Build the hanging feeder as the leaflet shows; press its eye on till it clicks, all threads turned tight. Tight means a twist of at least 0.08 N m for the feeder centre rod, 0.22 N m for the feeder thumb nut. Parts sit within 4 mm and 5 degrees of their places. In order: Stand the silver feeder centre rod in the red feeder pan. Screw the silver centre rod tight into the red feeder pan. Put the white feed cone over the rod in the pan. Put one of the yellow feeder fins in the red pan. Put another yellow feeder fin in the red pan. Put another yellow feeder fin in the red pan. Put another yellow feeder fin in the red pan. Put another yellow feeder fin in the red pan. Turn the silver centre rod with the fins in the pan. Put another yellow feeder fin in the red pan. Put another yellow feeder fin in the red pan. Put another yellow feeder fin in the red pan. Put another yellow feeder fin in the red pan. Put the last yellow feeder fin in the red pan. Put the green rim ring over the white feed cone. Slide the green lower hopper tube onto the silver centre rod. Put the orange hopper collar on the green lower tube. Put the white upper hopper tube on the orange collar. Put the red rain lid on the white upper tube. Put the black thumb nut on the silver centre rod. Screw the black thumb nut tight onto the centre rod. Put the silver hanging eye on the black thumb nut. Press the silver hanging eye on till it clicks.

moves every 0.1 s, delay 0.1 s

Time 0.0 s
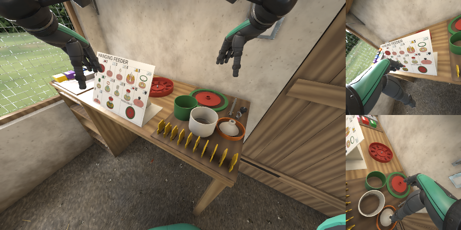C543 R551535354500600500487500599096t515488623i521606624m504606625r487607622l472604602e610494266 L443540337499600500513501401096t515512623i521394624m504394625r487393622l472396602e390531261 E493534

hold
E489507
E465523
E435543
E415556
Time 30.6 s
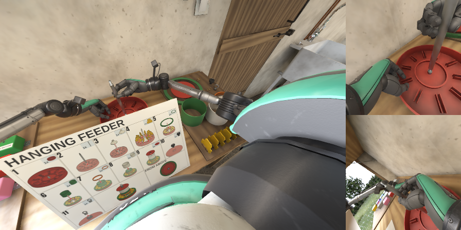C554 R447590345444507417417501556008t515536624i524559625m506560625r490543556l478542551e560579319 L424626341541591500504498400005t515468624i515439625m506456575r490460566l478461560e396555237 E469550

R500504500
R499504500
R500504500
R500505499
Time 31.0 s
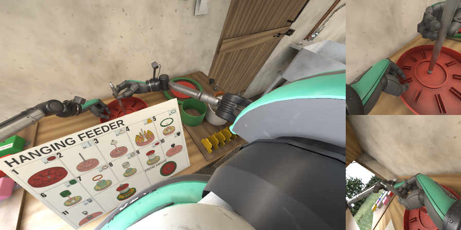C554 R447592345444507417417501556008t515536624i524559625m506560625r490543556l478542551e559579319 L424626341541591500504498400005t515468624i515439625m506456575r490460566l478461560e396555237 E469550

R500505499
R500503500
R500502500500500499500
L500501500
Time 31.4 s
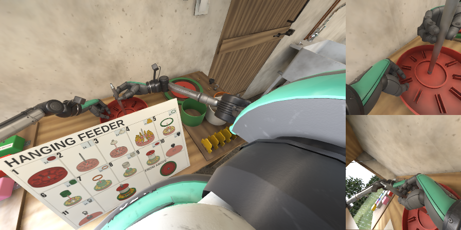C554 R447593345444506417417501556008t515536624i524559625m506559625r490543556l478542551e559580319 L424626341541591500504498400005t515468624i515439625m506456575r490460566l478461560e396555237 E469550

hold
Rt503516494i498491496m499492496
Rt501506498i499497499m500497499
R501502501t500499500i500501500m500501500 L500500500
Rt500499500i500501500
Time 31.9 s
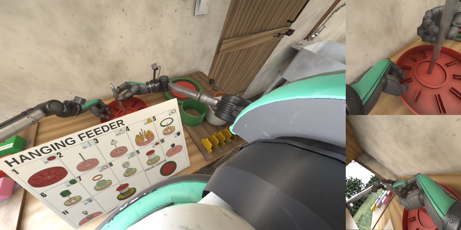C554 R447593345444507417417501556010t516534624i524560625m506560625r490543556l478542551e559580319 L424626341541591500504499400005t515468624i515439625m506456575r490460566l478461560e396556237 E469550

R502501503t500499500i500502500m500502500
R508500512t500498500i500502500m500502500 Lm500500499
R514499521502498499500t499494500i500505500m500506500r500499501l500499501
R518498527507491496500t499493500i500506500r500499502
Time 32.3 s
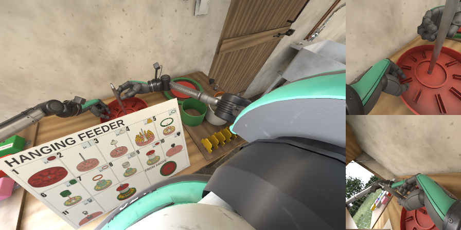C554 R451593350445508417417501555017t516531624i524563625m506564625r490543556l478542551e558578320 L424626341541591500504498400005t515468624i515439625m506456574r490460566l478461560e396556237 E469550

R520496528512483494500r500499505l501498505
R523491525516478493500r500499504l501499503
R525488520518477493500r500499507l501499506
R528481514519476494500 Lm500500501
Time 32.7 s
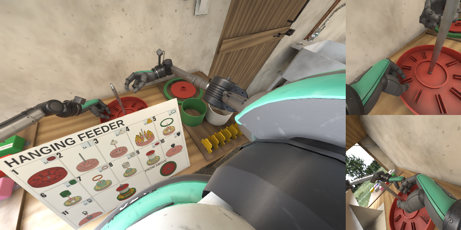C554 R462591361472531409405500530026t515526624i524567625m506567625r490541561l479540555e542564328 L424626341541591500504498400005t515468624i515439625m506456574r490460566l478461560e396555237 E469550

R531474508520474495500r500499504l500499504
R530465501521473498500r500500502
R526458494522474500500r500500501
R518453489522474502500e524477510
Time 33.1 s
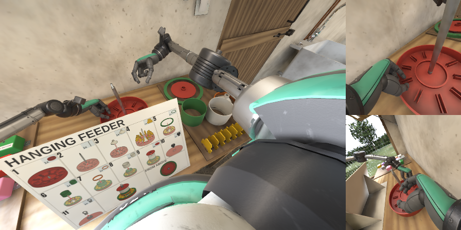C554 R476578362506559420400500493026t515526624i524567625m506567625r490540566l478539559e536549332 L424626341541591500504499400005t515468624i515439625m506456575r490460566l478461560e397555237 E469550

R507448485521474504500
R490450481519474506500
R477456479518474508500
R466466478518474510500
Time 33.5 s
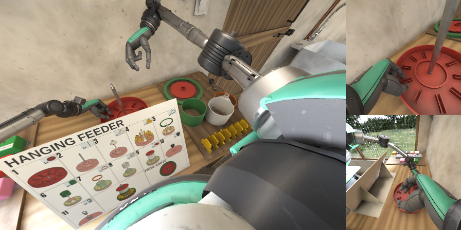C554 R474558356526581448411499455026t515526624i524567625m506567625r490540566l478539559e535537334 L424626341541591500504498400005t515468624i515439625m506456575r490460566l478461560e396556237 E469550

R460478477517474512500
R458492478515474513500 Lm500500499
R460503481513475515500
R466515484512475516500
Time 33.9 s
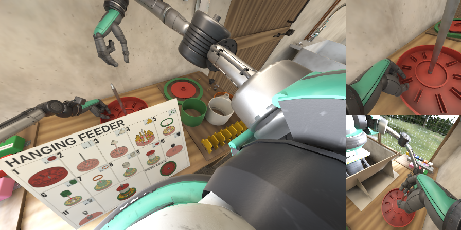C554 R456554348522595479435498424026t515526624i524567625m506567625r490540566l478539559e520531328 L424626342541591500504498400005t515468624i515439625m506456574r490460566l478461560e396556237 E469550

R473523487511476517500
R483527492508479516500e499511501
R492526496505483513500 Lm499501500
R497520498503488509500
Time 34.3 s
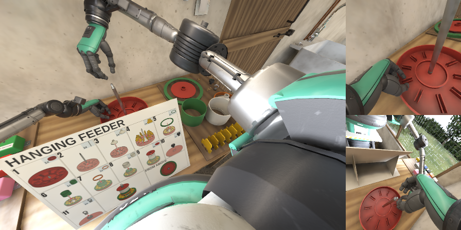C554 R447565344504600496463498407026t515526624i524567625m506567625r490540566l478539559e518535328 L424626341541591500504498400005t515468624i515439625m506456574r490460566l478461560e396556237 E469550

R499514499501493506500
R500507499501497503500
R501502500500499501500 Lm501500500
hold
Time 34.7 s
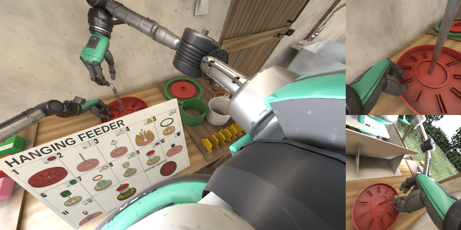C554 R447569344499600497470497405026t515526624i524567625m506567625r490540566l478539559e520538328 L424626341541591500504498400005t515468624i515439625m506457574r490460566l478461560e396556237 E469550

R500499500500500500500
hold
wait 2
Lm499499500
hold
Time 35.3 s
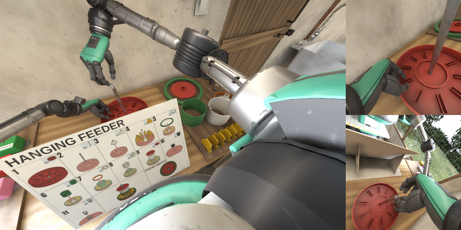C554 R447569344499600497470497405026t515526624i524567625m506567625r490540566l478539559e519538328 L424626341541591500504498400005t515468624i515439625m506456574r490460566l478461560e396556237 E469550

hold
R501507500t500502500m500499500
R503514500t501507499i499497500m500496499r500500499l501500499
R503517500500499499500t500502500i500498500m500498500r500500501l501500500
R501517500t500506498i499497499m500497499r499500500 Lm501501500
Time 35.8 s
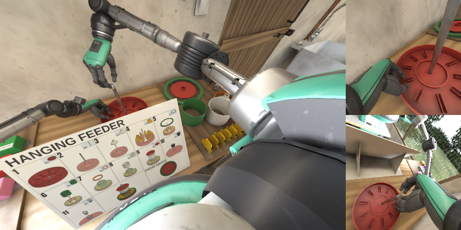C554 R447574344499600498471497404020t515530624i523565625m506565625r490540565l479539559e520540328 L424626341541591500504498400006t515468624i515439625m506456574r490460566l478461560e396556237 E469550

R500517499500500500500t500498500i501500500m500501500r500500501
R500515500i500501500
R500509500i500501501
R500503500
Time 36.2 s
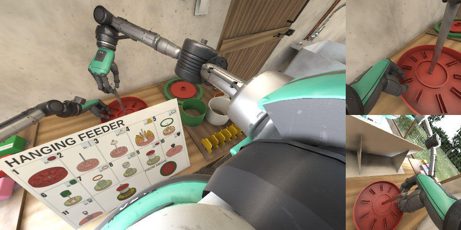C554 R447580344500600497471497404021t515529624i524566625m506565625r490540566l479539559e521543328 L424626341541591500504498400005t515468624i515439625m507457574r490460566l478461560e396556237 E469550

hold
hold
R500499500500501500500t500504500i500494499m500496500 Lm499500500
hold
R500500500500501500500i500494500m500496501
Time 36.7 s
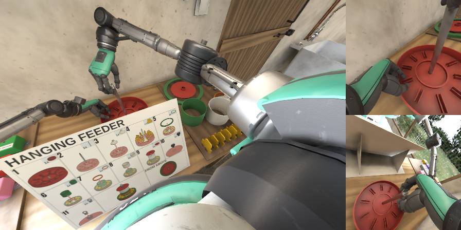C554 R447580344500600498470498405017t515530624i523562625m506564625r490540566l479539559e521543328 L424626341541591500504498400005t515468624i515439625m506457574r490460566l478461560e396556237 E469550

R500500500500502500500t500503500i500496500m500496500
Rt500503500i500496500m500495500
R500500500500502500500i500500499m500494500
R500500500t499503501i500501500m500495500
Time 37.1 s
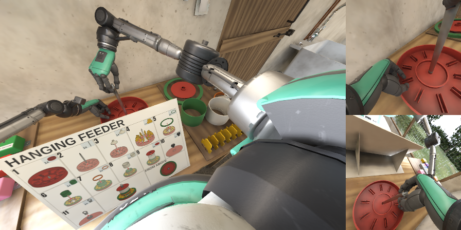C554 R447580344499600498468498405009t516534624i524558626m506558625r490540566l479539559e522544328 L424626341541591500504498400005t515468624i515439625m506457574r490460566l478461560e396556237 E469550

R501500500500503500500t500502500i500498500m500499499
R501499500500510500500t501508497i499494499m500496497r500500498l500500498
R501499500500520500500t501509496r500500497l500500497
R501499499500530501500t501510496i499494498m499495497l501500497e538509511 Lm501500500
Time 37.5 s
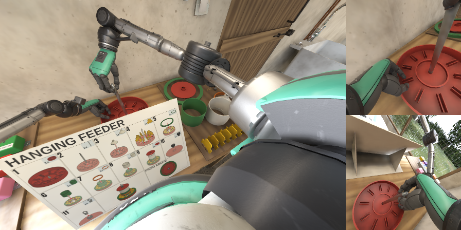C554 R447580344500600498457498410007t515535624i524557626m507557625r490540565l479539558e528546330 L424626341541591500504498400005t515468624i515439625m506457574r490460566l478461560e397556237 E469550

R501499499500539501500t502512496i499494498m499494498r500500497l501501497
R501499499500545501500t502514495i498493497m499494497r500500497
R501498499500547501500t503516494i498492497m500493497l500500498
R500498498500548501500t503517493i498491496r500500497l500500498
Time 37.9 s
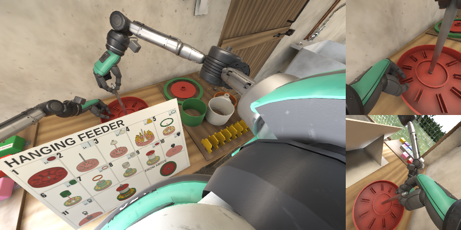C554 R448580344498600499413498450005t514536623i524557625m506556624r491540561l479540555e547550334 L424626341541591500504498400005t515468624i515439625m507457574r490460566l478461560e396556237 E469550

R500498497500548501500t504518493i498490496m500492496l500500498e529492502
R500498497499548501500r500500497l500501498
R499498497499549501500r499501498l500501498 Lm499499500
R498498497500549500500
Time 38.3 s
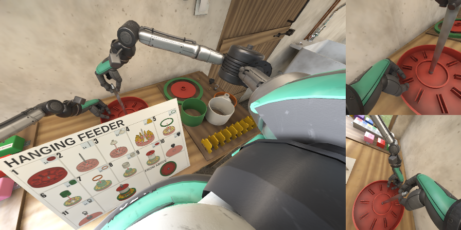C554 R448581344497600500402497521004t515537623i524557625m506556624r491540558l479540552e556547334 L424626341541591500504498400005t515468624i515439625m507457574r490460566l478461560e396555237 E469550

R497498497500548500500
R497498497500549500500r500501499l500501499
R497498498501549499500e462497499 Lm500501500
R497498500501546499500
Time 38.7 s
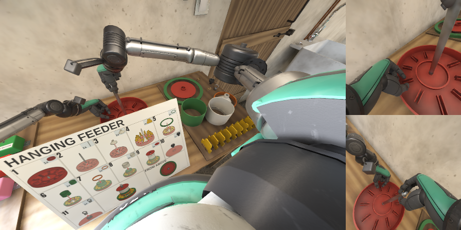C554 R448581343498600502441497581004t515536623i524557625m506556624r490541557l478541551e545547334 L424626341541591500504498400006t515468624i515439625m506456574r490460566l478461560e396556237 E469550

R497498500500543499500r500501499
R498498500500535499500
R499498500501525499500
R500498500501514499500
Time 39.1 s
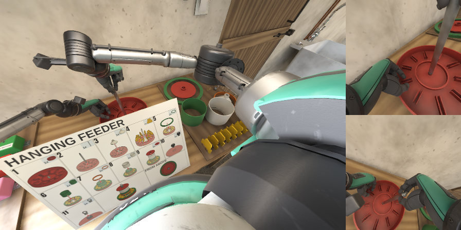C554 R447581343499600503494497600004t515536623i524557625m506555624r490542556l478542551e531547331 L424626341541591500504498400005t515468624i515439625m506457574r490460566l478461560e397555237 E469550

hold
R500498500500501500500t504515495i498492497m499494498r500501500
Rt504512496i498493498m500496498
Rt503509497i499495498m500497498 Lm501500500
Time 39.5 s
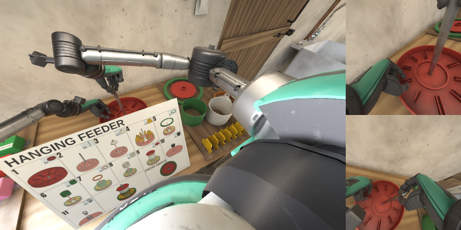C554 R447580343500600503503497600005t515536623i524557625m506555625r490543556l478542551e529548331 L424626341541591500504498400005t515468624i515439625m506457574r490460566l478461560e396555237 E469550

R500498500500499500500t501503499i500498499m500499499
Rt499500500i500500499m500501500r500499500
R500498500500499500500t499499500i500501500m500501500e501495501
R500499500500497500500t500499500i500502500m500502500
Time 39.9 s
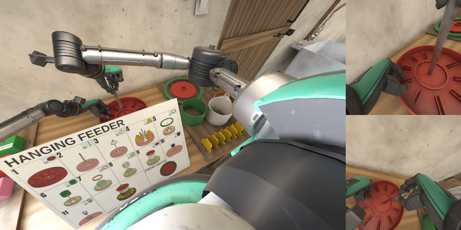C554 R447580343500600503502497600008t515535624i524558625m506557625r490543556l478542551e530547331 L424626341541591500504498400005t515468624i515439625m507457574r490460566l478461560e396555237 E469550

R501499500500488500500t500498500i500502500m500503500
R501500500500479500500t500495500i500505500m500507500r500500501l500499501 Lm499500500
R501500500500468500500t500495500i500505500m500507500r500500503
R502500500500458500500r500499504l500499504
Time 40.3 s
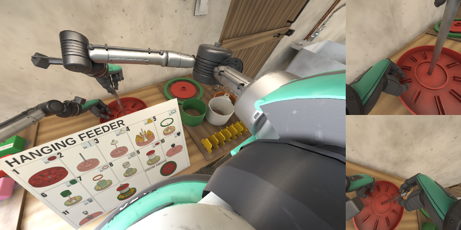C554 R447580343499600503479497598016t515531624i524562625m506562625r490542557l478541551e538547333 L424626342541591500504499400005t515468624i515439625m506457574r490460566l478461560e396556237 E469550

R502500500500452500500r500498507l500499503e543498505
R502500501500449500500i500501500l501499506
R502499501500448501500r500499504 Lm500500499
R502499501500449501500r500500502l501499504
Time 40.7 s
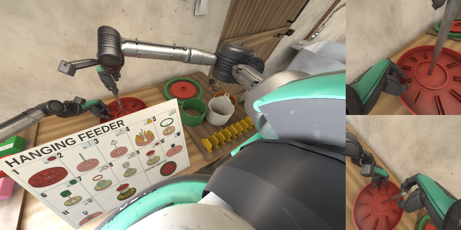C554 R447581343499600502419498559021t515529624i524565625m506565625r490540564l479539557e553546334 L424626341541591500504498400005t515468624i515439625m506457575r490460566l478461560e396556237 E469550

R501500502500451501500r500500502l500500502
R500500503499452501500l500500501
R500500502499451500500
R499500502500449500500 Lm500500501
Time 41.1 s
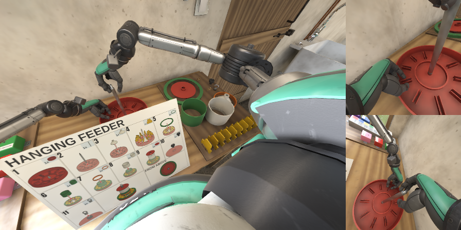C554 R448580344498600500401498488021t515529624i524565625m506565625r490540566l479539559e552548334 L424626341541591500504498400005t515468624i515439625m506456574r490460566l478461560e396556237 E469550

R499500501500450500500
R499500501500452500500
R499500500500460500500
R499500500500469500500
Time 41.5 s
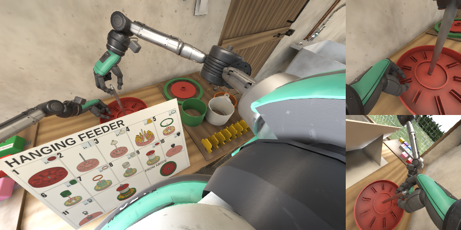C554 R447580344498600498434497425021t515529624i524565625m506565625r490540566l479539559e534547332 L424626341541591500504498400005t515468624i515439625m506456575r490460566l478461560e396556237 E469550

R500500500500481500500
hold
hold
Lm500500499
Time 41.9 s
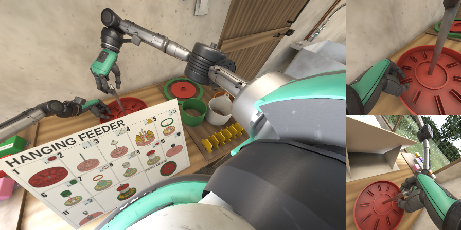C554 R447580344499600497453497412021t515529624i524565625m506565625r490540566l479539559e528546331 L424626342541591500504498400005t515468624i515439625m506456575r490460566l478461560e397556237 E469550

hold
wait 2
R500500501
hold
R500500500
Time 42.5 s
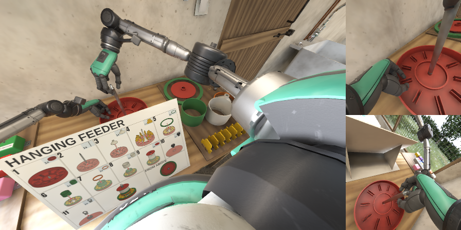C554 R447580344499600497453497412021t515529624i524565625m506565625r490540566l479539559e528546331 L424626342541591500504498400005t515468624i515439625m506456574r490460566l478461560e396556237 E469550

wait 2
Rt500502500i500497500m500497500 Lm500501500
R500500500500501500500t500503500i500496500
R500500500500502500500i500496500m500496500 Lm501500501
Rt500503500i500496500m500501500
R501500500501502500500i499495500
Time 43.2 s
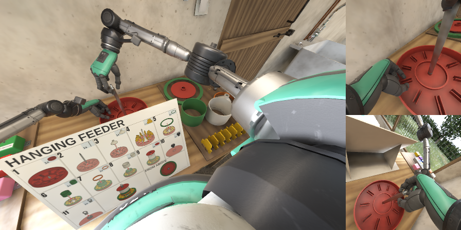C554 R447580344499600497451497413016t515531624i524562625m506563625r490540566l479539559e528546331 L424626342541591500504498400005t515468624i515439625m507457575r490460566l478461560e396556237 E469550

Rt500503500i499497500m500502500
R500500500500502500500t500503501i499501500
R500499500500503500500
R500499500500511500500t500504500e514501504 Lm499500499
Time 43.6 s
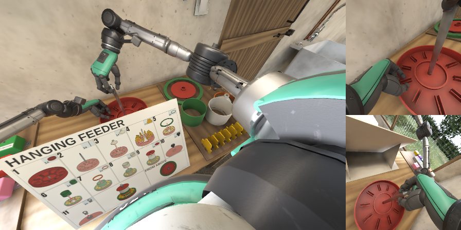C554 R447580344499600498449498414013t515534624i523560626m506565625r490540566l479539559e530546331 L424626342541591500504499400005t515468624i515439625m507456575r490460566l478461560e396556237 E469550

R500500499500520500500t500505500
R500500499500531500500t500505500
R499499498500541501500t500505500e542505505
R499499497500547501500t500504498i500497499m500499499
